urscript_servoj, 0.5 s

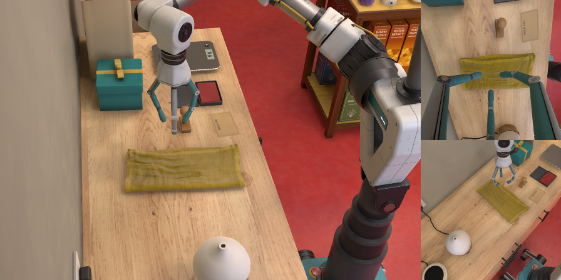R joints 127 39 -113 88 -67 89 79, 560 -154 156, 0 0 -100, -82 58 0, 50, tips 0 -31 200, 27 16 200, -27 16 199. Torso joints 282. Camera 665 939 1135, -13 -71 -69, -99 15 4
servoj([2.2082, 0.6877, -1.9662, 1.5403, -1.1620, 1.5573, 1.3810])
rq_move(182)
set_thumb([0.000, -0.031, 0.200])
set_index([0.027, 0.016, 0.200])
set_middle([-0.027, 0.016, 0.199])
set_torso([0.282])

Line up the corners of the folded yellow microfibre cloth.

halt
